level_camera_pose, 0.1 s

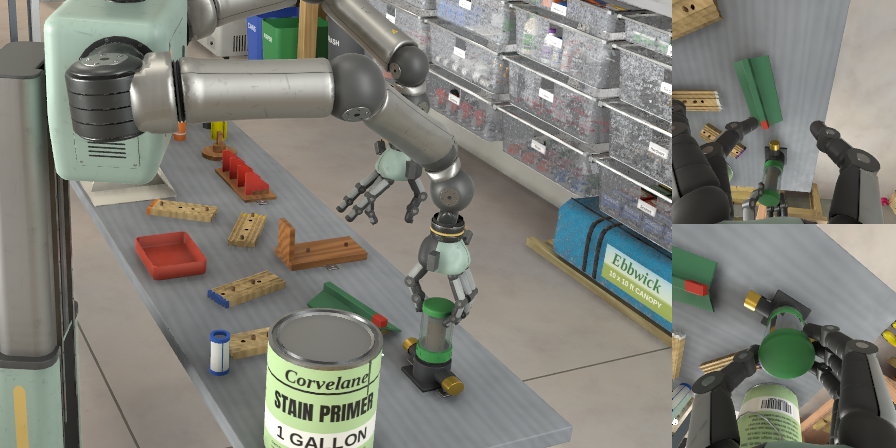R 241 893 1647, 0 100 0, 87 0 -49, 52, tips 0 -33 144, 23 30 146, 0 37 147, -23 29 146. L 165 826 1903, -7 100 -2, 92 7 38, 60, tips 0 40 145, 23 -103 129, 0 -38 147, -23 -103 129. Base. Camera 1901, 3 41 91, 100 -6 0
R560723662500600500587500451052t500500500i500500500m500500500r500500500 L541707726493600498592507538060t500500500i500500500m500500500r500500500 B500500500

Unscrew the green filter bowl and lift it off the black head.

R560723662500600500587500451038t500507498i500496499m500494500r500497499 L541706726493600498592507538060
